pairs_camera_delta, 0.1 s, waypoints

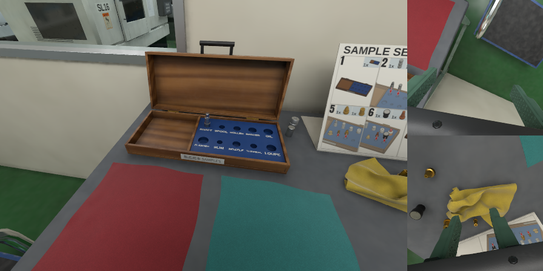R 434 54 252, 8 65 76, -90 -28 33, 43. L -407 -24 221, 0 77 64, -100 6 -7, 110. Base. Head -5 40. Camera 372, 0 -77 -64

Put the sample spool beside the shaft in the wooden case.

R: position x=+10 y=+3 z=-4 rotation rx=-0.2 ry=-0.9 rz=-1.3 | L: position x=+0 y=+0 z=+0 | base forward=+0 left=+0 turn_left=+0.0 | head pan=+0.7 tilt=+0.1
